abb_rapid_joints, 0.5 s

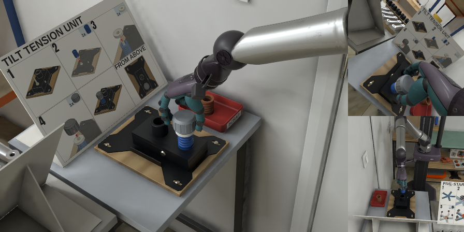R joints 61 49 59 93 -40 29 -8, 604 -140 129, -2 -1 -100, 97 24 -2, 61, tips 16 9 124, 24 85 126, 6 85 126, -10 40 66, -21 39 59. Torso joints 640. Camera 52 450 819, 54 -55 -64, -74 -67 -6
MoveAbsJ [61.5,48.8,59.1,93.1,-40.3,29.2,-8.4], vmax, fine, tool0;
g_MoveTo 60.8;
Set_thumb [15.6,9.0,124.4];
Set_index [24.1,84.9,125.9];
Set_middle [5.9,84.8,125.5];
Set_ring [-9.7,40.2,65.6];
Set_little [-21.5,38.8,59.4];
Set_torso [640.5];

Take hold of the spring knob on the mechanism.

MoveAbsJ [55.7,75.6,81.2,60.8,-36.9,82.1,-80.2], vmax, fine, tool0;
Set_thumb [15.6,8.8,124.4];
Set_index [24.1,84.8,125.9];
Set_middle [5.9,85.5,125.5];
Set_ring [-9.7,39.7,65.3];
Set_little [-21.0,39.1,59.5];
